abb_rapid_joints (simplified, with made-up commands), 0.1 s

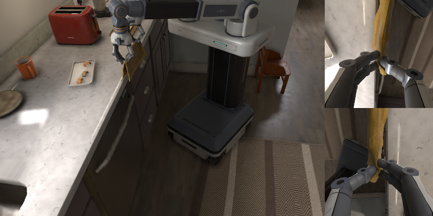R joints 0 109 60 0 -109 60, 497 -177 1036, 0 1 -100, 51 -86 -1, 0, tips 0 -13 144, 12 4 145, -12 5 145. L joints -21 103 246 4 -100 -38, 660 -85 1036, 4 -8 -100, -51 86 -9, 0, tips 0 10 145, 12 -5 147, -12 -6 147. Torso joints 613. Camera 1281 789 1682, -51 -53 -68, -67 74 -7
T_ROB_R: MoveAbsJ [0.0,108.9,59.7,0.0,-109.2,59.5], v10, fine, tool0;
T_ROB_R: g_MoveTo 0.0;
T_ROB_R: Set_thumb [0.0,-12.6,143.9];
T_ROB_R: Set_index [11.5,3.6,145.5];
T_ROB_R: Set_middle [-11.5,5.3,144.7];
T_ROB_L: MoveAbsJ [-20.5,103.2,245.7,4.0,-99.7,-38.0], v10, fine, tool0;
T_ROB_L: g_MoveTo 0.0;
T_ROB_L: Set_thumb [0.0,10.1,145.4];
T_ROB_L: Set_index [11.5,-5.4,147.0];
T_ROB_L: Set_middle [-11.5,-6.2,146.7];
Set_torso [613.4];

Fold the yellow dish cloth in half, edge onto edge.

T_ROB_R: MoveAbsJ [0.3,108.8,58.6,0.3,-109.1,59.3], v50, fine, tool0;
T_ROB_R: Set_thumb [0.0,0.0,138.3];
T_ROB_R: Set_index [11.5,-6.9,140.7];
T_ROB_R: Set_middle [-11.5,-2.9,141.0];
T_ROB_L: MoveAbsJ [-20.6,103.2,245.6,3.9,-99.7,-37.9], v10, fine, tool0;
T_ROB_L: Set_thumb [0.0,-5.6,138.1];
T_ROB_L: Set_index [11.5,7.3,141.3];
T_ROB_L: Set_middle [-11.5,6.0,141.1];
